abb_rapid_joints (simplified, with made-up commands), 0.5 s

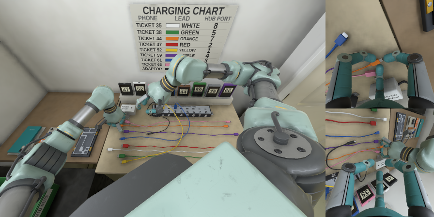R joints 65 64 -64 135 97 -74 64, 432 -171 182, 34 51 -79, 80 28 53, 29, tips 0 -23 147, 19 12 146, -20 11 147. L joints 61 -1 -68 66 94 -118 -25, 533 -45 -1, 0 0 -100, 55 83 0, 20, tips 0 18 132, 16 -9 132, -16 -9 132. Torso joints 487. Base. Head -33 50. Camera 91 -45 598, 54 -35 -77, -54 -84 0
T_ROB_R: MoveAbsJ [64.9,63.6,-63.7,134.6,96.9,-74.4,64.4], v10, fine, tool0;
T_ROB_R: g_MoveTo 29.4;
T_ROB_R: Set_thumb [0.0,-22.8,146.5];
T_ROB_R: Set_index [19.4,11.5,146.4];
T_ROB_R: Set_middle [-19.7,11.3,146.8];
T_ROB_L: MoveAbsJ [61.1,-0.7,-68.2,66.2,94.1,-117.8,-24.6], v10, fine, tool0;
T_ROB_L: g_MoveTo 20.5;
T_ROB_L: Set_thumb [0.0,18.2,132.3];
T_ROB_L: Set_index [15.9,-9.0,132.3];
T_ROB_L: Set_middle [-15.9,-8.9,132.4];
Set_torso [487.1];
Set_base [0.0,0.0,0.0];
Set_head [-32.9,50.0];

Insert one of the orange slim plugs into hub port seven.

T_ROB_R: g_MoveTo 29.2;
T_ROB_R: Set_thumb [0.0,-23.1,147.3];
T_ROB_R: Set_index [19.4,11.8,147.1];
T_ROB_R: Set_middle [-19.3,11.6,146.9];
T_ROB_L: MoveAbsJ [61.0,-0.6,-68.2,66.2,94.1,-117.8,-24.8], v10, fine, tool0;
T_ROB_L: g_MoveTo 11.5;
T_ROB_L: Set_thumb [0.0,13.2,132.3];
T_ROB_L: Set_index [11.9,-7.0,132.3];
T_ROB_L: Set_middle [-11.9,-7.0,132.4];
